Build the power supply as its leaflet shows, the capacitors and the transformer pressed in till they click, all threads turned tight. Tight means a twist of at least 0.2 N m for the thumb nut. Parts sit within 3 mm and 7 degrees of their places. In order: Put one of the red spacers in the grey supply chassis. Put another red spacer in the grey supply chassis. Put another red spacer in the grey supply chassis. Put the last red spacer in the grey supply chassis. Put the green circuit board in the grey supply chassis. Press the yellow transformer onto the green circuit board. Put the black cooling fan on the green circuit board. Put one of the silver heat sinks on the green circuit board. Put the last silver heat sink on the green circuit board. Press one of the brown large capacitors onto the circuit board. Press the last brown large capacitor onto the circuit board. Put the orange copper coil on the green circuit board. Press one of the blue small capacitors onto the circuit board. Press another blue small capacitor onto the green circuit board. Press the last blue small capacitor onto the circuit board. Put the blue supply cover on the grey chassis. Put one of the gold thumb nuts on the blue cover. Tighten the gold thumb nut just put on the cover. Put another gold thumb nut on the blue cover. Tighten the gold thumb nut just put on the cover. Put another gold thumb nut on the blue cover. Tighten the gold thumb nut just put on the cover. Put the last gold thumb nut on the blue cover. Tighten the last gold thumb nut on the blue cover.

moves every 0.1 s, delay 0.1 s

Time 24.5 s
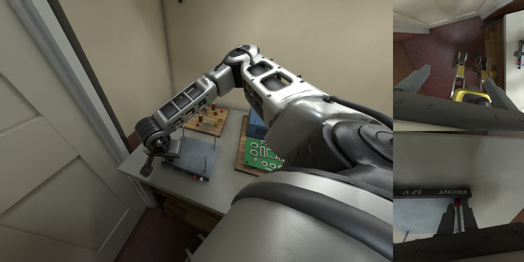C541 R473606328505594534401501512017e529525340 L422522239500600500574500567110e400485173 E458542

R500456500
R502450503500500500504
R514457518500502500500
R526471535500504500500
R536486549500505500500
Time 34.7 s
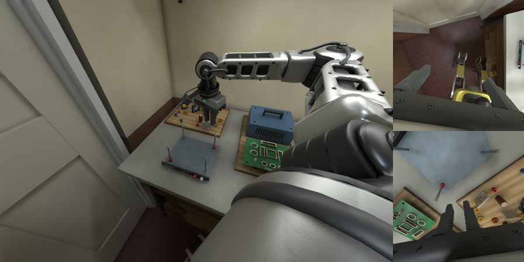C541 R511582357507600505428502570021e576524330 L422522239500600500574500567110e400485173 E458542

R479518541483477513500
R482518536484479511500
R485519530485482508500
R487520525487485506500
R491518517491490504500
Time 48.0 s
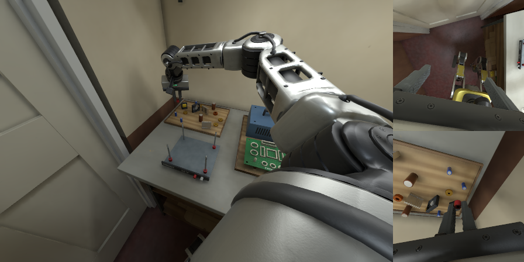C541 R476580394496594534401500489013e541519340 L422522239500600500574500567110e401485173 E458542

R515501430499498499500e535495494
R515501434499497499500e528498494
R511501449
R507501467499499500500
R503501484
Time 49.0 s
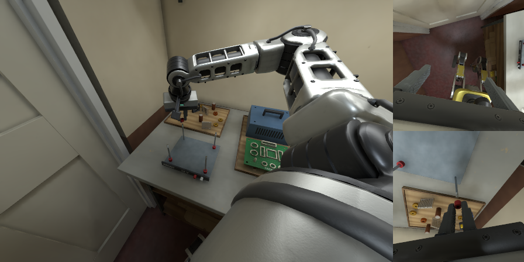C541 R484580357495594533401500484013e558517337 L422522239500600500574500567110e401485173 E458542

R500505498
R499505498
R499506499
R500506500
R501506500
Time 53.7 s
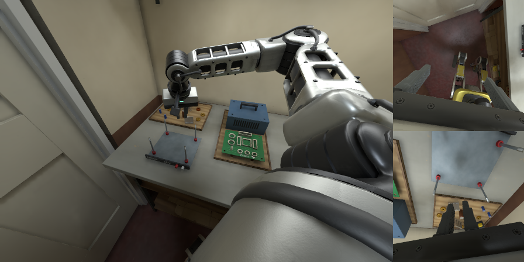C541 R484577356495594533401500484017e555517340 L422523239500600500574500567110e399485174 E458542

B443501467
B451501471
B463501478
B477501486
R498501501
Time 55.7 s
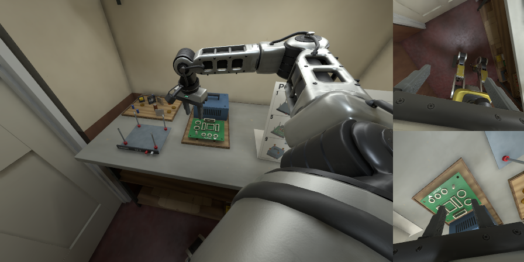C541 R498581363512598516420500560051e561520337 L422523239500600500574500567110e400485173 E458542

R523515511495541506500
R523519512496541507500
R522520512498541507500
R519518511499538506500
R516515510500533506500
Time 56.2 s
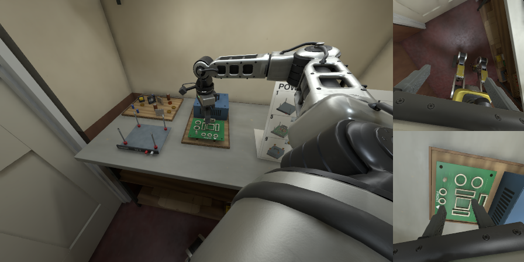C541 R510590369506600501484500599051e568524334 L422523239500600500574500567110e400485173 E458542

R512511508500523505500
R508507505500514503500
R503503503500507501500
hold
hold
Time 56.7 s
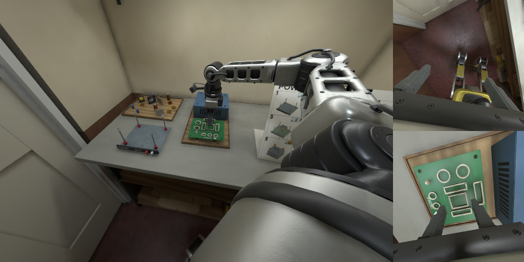C541 R515594372500600500516500599051e573527332 L422523239500600500574500567110e400485173 E458542

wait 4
R499499500
hold
hold
hold
R500508500
R499516500e497498501
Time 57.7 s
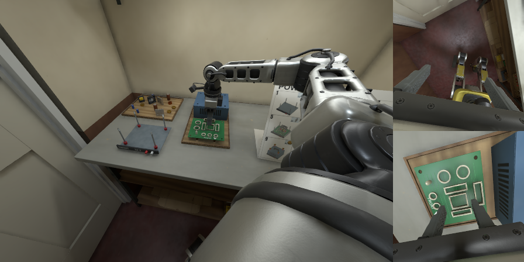C541 R514594372500600500515500599051e573527332 L422523239500600500574500567110e400485173 E458542

R499522500e496499502
R500521500e497504502
R501516500e498504501
R500508500
hold
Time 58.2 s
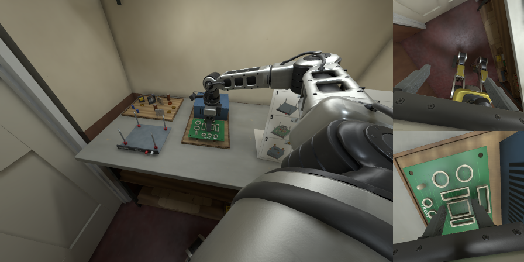C541 R514604372500600500515500599051e571528333 L422523239500600500574500567110e400485173 E458542

R500501500
R500501500501500500460
R500500500501500500460
R500500500500500500460
R500500500500500500490
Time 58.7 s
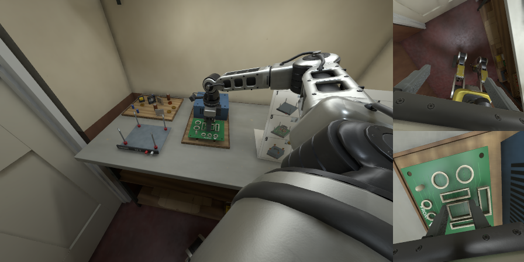C541 R514604372500600500515500599042e571528333 L422523239500600500574500567110e400485173 E458542

R500500500500500500490
R500500500500500500490
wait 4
R500496500
R500489500
R499471500
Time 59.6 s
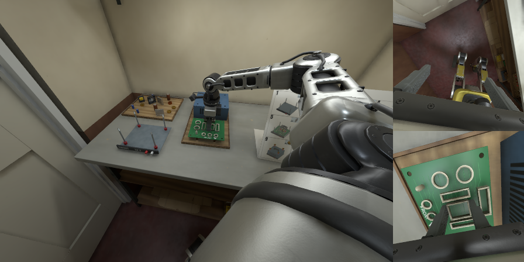C541 R514603372500600500515500599042e571528333 L422523239500600500574500567110e400485173 E458542

R497455500
R486449498
R471455496
R451472494
R436488492500501500500e448485517
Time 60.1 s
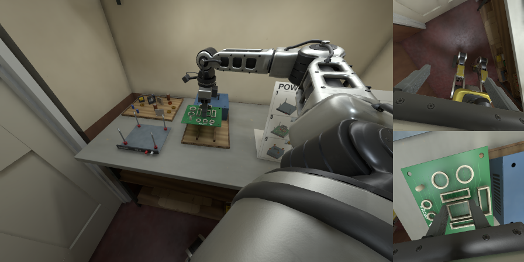C541 R505581371500600500516500599042e569523334 L422523239500600500574500567110e400485173 E458542

R429498492e439487515
R428499492
R428500491
R428500491
R430500492
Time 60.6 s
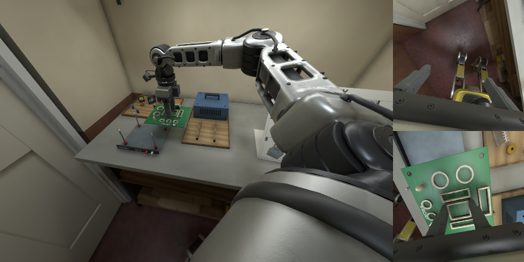C541 R468580366500600500516500599042e538518340 L422523239500600500574500567110e400485173 E458542

R435500492500501501500
R451500494
R469500497
R486499500
hold
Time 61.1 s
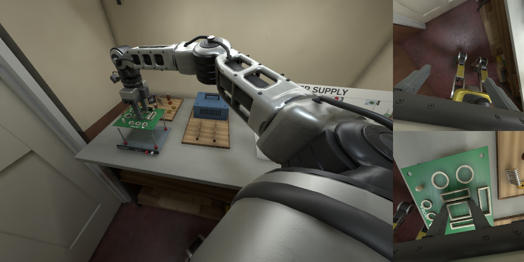C541 R442580363500600500517500598042e508521334 L422523239500600500574500567110e401485173 E458542

hold
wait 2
R500500500
R500502500
R500504500
R501506499
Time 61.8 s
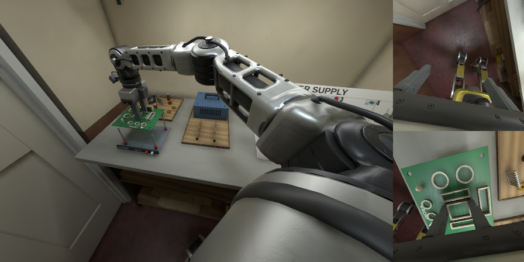C541 R441580363499600500517500598042e507521334 L422523239500600500574500567110e400485173 E458542

R501506499
R501505500
R500505500
R500505499
R500506499
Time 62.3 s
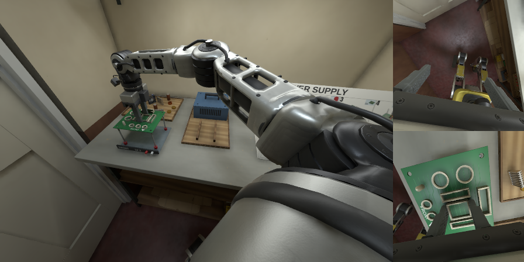C541 R441584363499600500517500598042e508523334 L422523239500600500574500567110e400485173 E458542

R500506500
R500505501
R500506500
R500504500
hold
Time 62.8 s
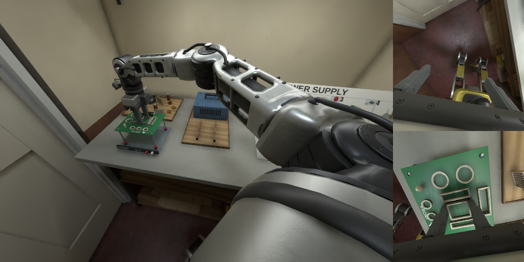C541 R441587363500600500517500598042e507524334 L422523239500600500574500567110e400485173 E458542

hold
hold
R500503500
R500508500
R500515500500500499500
R500522499
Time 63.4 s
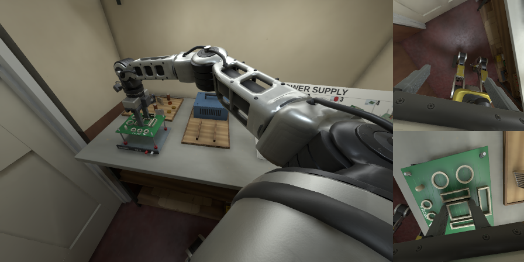C541 R441590363500600500517500598042e507525334 L422523239500600500574500567110e400485173 E458542

R500528499
R501530500
R500524500
R500517500
R500510500
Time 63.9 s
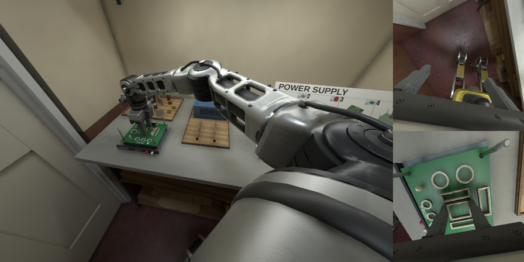C541 R441603363500600500517500598042e506532333 L422523239500600500574500567110e400485173 E458542

R500505500
hold
R500500500500500500510
R500500500500500500505
hold
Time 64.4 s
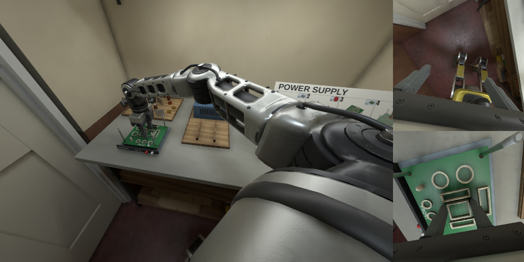C541 R441606363500600500517500598049e505534333 L422523239500600500574500567110e400485173 E458542

hold
R500499500
R500497500
R500493500
R500482500
R500470500
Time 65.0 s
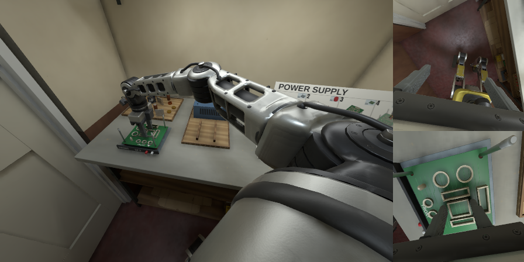C541 R441604363500600500517500599047e505533333 L422523239500600500574500567110e400485173 E458542

R501456501500499500500
R503449504500496499500
R511453514500485495500
R519463525500474491500
R524479535500466489500
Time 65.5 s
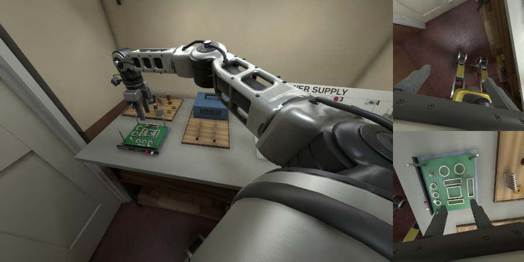C541 R445581367505600501502499600047e506523334 L422523239500600500574500567110e400485173 E458542

R527492540502461488500
R528499542504459488500
R528499543506459489500
R527499543508459490500
R526499544509459491500
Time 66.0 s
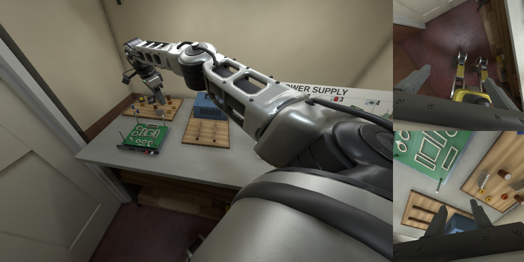C541 R459576389520597517436500577047e501523331 L422523239500600500574500567110e400485173 E458542

R524499544511459492500
R522499544512459494500e540491515
R522499543512460496500
R521498542512461498500
R518498537510465499500
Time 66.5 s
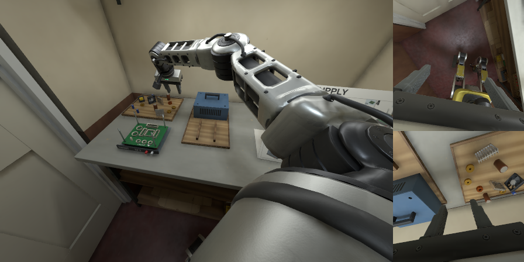C541 R471576412506588548401500513047e520520338 L422523239500600500574500567110e400485173 E458542

R514498530509470500500
R509499520507479501500
R506499512504488501500
R502500506502494501500
R500500502
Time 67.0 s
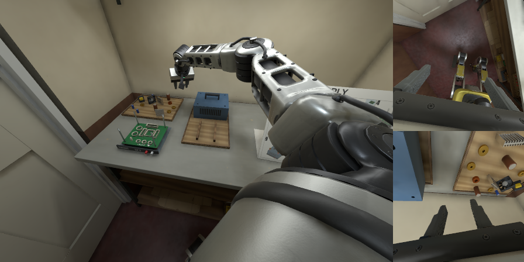C541 R477575424484581557404500472047e535522340 L422523239500600500574500567110e400485173 E458542

hold
hold
B502500501
B509500505
B521500512
B536501519
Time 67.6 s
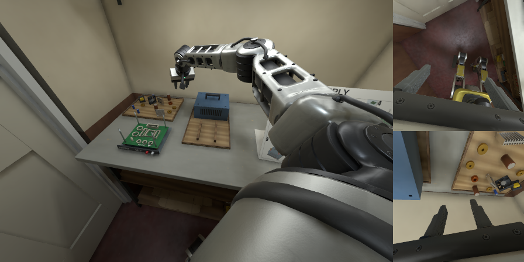C541 R477575424483580557404500471047e535522341 L422523239500600500574500568110e400485173 E458542

B548501526
R498502501 B556501531
R498501500 B559502533
B558502532
B552502528
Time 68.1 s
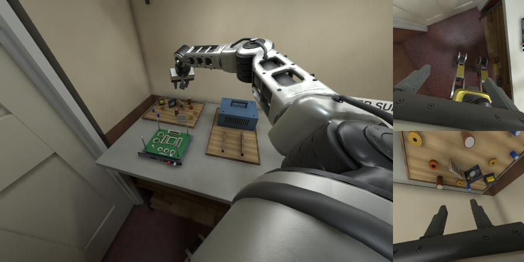C541 R477575424483581557404500471047e535522340 L422523239500600500574500567110e400485173 E458542

B541501523
R502499500500500500500 B528500516
R503498499 B513500508
hold
hold
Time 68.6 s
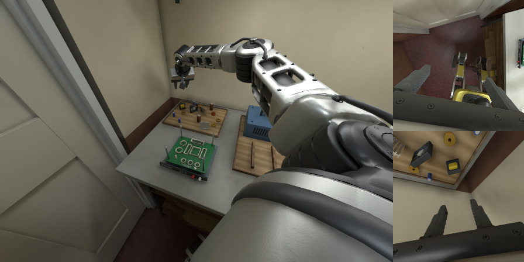C541 R477575424484581556404500471047e535522340 L422523239500600500574500567110e401485173 E458542

hold
hold
hold
R500500500
hold
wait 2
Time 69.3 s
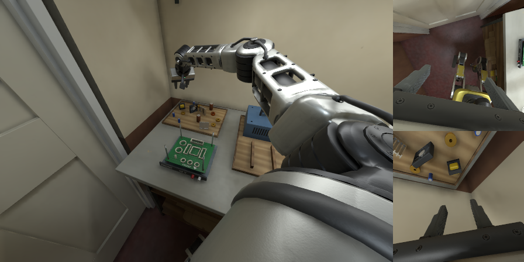C541 R477575424483581557404500471047e535522340 L422523239500600500574500567110e400485173 E458542

R499509500500500500497
R497521500
R497538501
R497547501
R499539500
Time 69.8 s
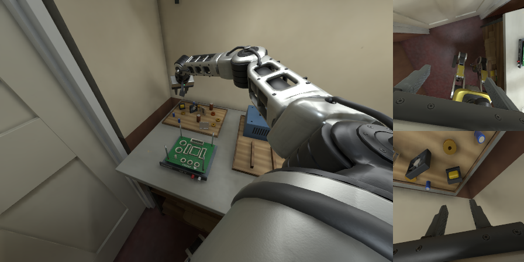C541 R476587424483581556404500471044e533526341 L422523239500600500574500567110e400485173 E458542

R499522500
R500508500
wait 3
R500500500
hold
R501500500
hold
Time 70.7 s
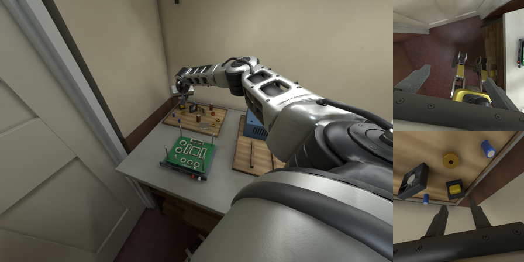C541 R476595424483581557404500471044e531532341 L422523239500600500574500567110e400485173 E458542

hold
hold
R500506500
R501513500
R501518499
R500519500
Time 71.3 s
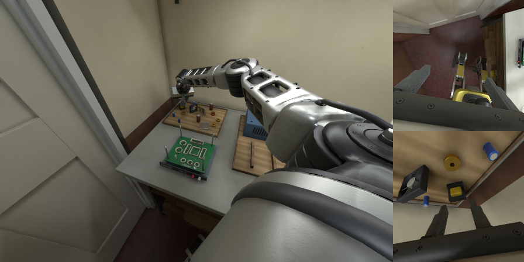C541 R476598424483581557404500471044e531533341 L422523239500600500574500567110e400485173 E458542

R500514500
R500507500
R500502500
hold
hold
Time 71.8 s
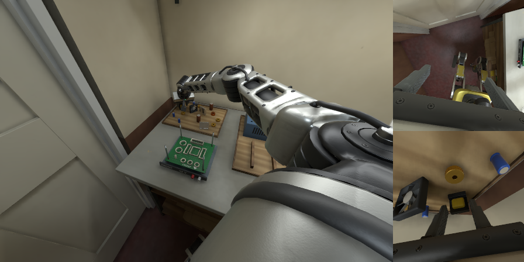C541 R476604424483581557404500471044e529537340 L422523239500600500574500567110e400485173 E458542

R500500500500500500460
R500500500500500500460
R500500500500500500465
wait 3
R500497500
R500493500
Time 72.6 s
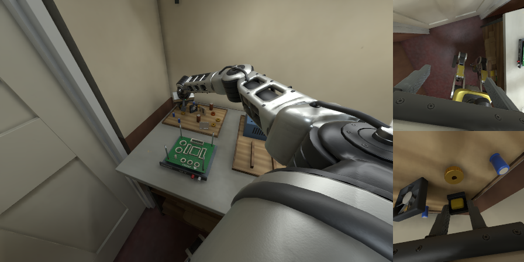C541 R476604424483581557404500471035e529537340 L422523239500600500574500567110e400485173 E458542

R501479500
R501466499
R501453496500503500500
R502450491499507500500
R507459477499518500500
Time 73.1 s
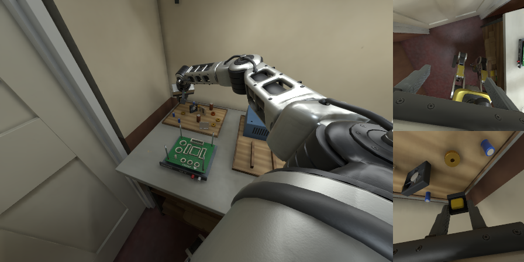C541 R477593424483581557404500472035e533529341 L422523239500600500574500567110e400485173 E458542

R511473463500529500500e513479498
R514486453501536499500
R515494447500540500500
R516499443500543500500
R516501441500543499500
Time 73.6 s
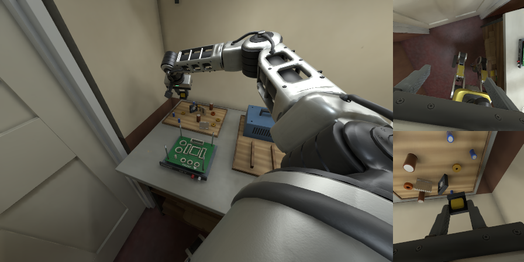C541 R482577407510581558401500517035e538518340 L422523239500600500574500567110e400485173 E458542

R515501440500543499500e483494498
R514501440499543500500e485494498
R514501439499543500500e489498499
R513501437499543500500e492497499
R512502437499544499500e495491497
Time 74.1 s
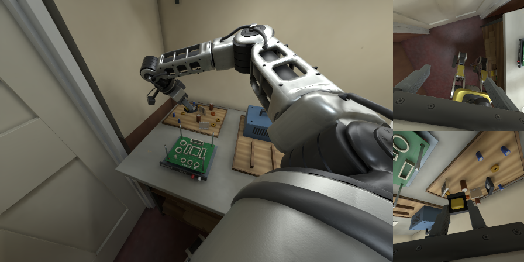C541 R491577373550581531448499586035e532516339 L422523239500600500574500567110e400485173 E458542

R511501437499544499500e500493498
R509500441499540499500
R508500449499535500500
R505501461499527500500
R502501474499518500500
